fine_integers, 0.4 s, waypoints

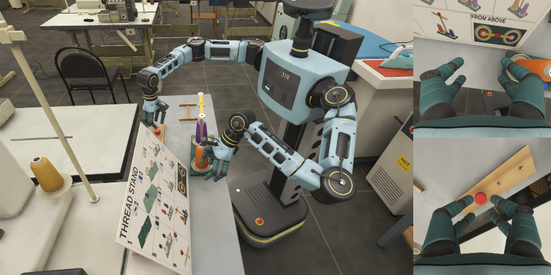R 571 -257 90, -1 1 -100, 83 56 0, 27, tips 18 -22 131, 19 22 131, -19 22 131, -19 -21 131. L 482 140 132, 44 -11 -89, -22 -97 1, 61, tips 19 39 131, 19 -39 131, -19 -39 131, -19 39 131. Base. Camera 725 631 754, -32 -68 -66, -91 42 1
57127,-25694,8962,-14729,-27625,-28,2738,1834,-2191,13148,1857,2167,13105,-1857,2180,13110,-1857,-2146,13128,48214,14019,13154,29818,-3362,7077,6148,1881,3887,13065,1857,-3881,13083,-1857,-3919,13096,-1857,3882,13114,0,0,0

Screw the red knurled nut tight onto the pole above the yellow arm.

56944,-26032,4056,-14121,-28016,-68,2739,1836,-2204,13152,1857,2217,13111,-1857,2172,13158,-1857,-2177,13135,48214,14056,13139,29824,-3359,7077,6181,1880,3886,13069,1857,-3996,13075,-1857,-3962,13131,-1857,3846,13113,-10,3,1
